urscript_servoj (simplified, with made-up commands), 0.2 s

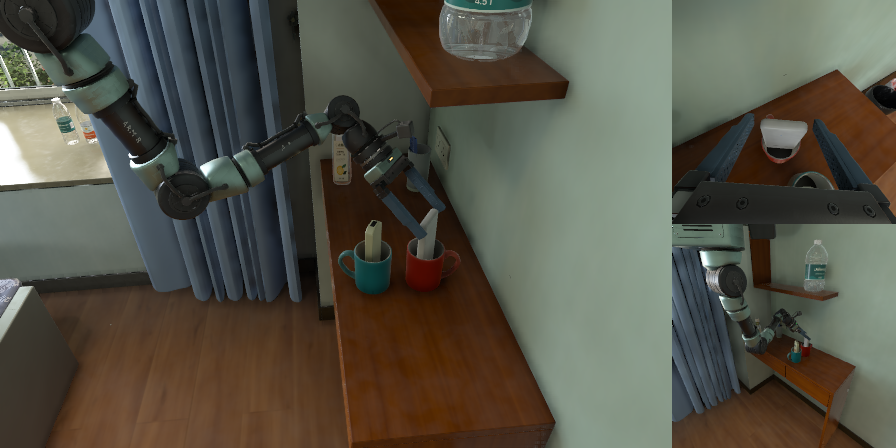R joints -46 13 -21 94 -36 -80 -123, 414 374 156, 74 10 -67, 14 -99 0, 80. Torso joints 608. Camera 732 -261 682, -51 60 -61, 78 63 -3
servoj([-0.7965, 0.2303, -0.3668, 1.6330, -0.6232, -1.3917, -2.1386])
rq_move(0)
set_torso([0.608])

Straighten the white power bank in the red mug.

servoj([-0.7945, 0.2238, -0.3688, 1.6076, -0.6281, -1.3649, -2.1190])
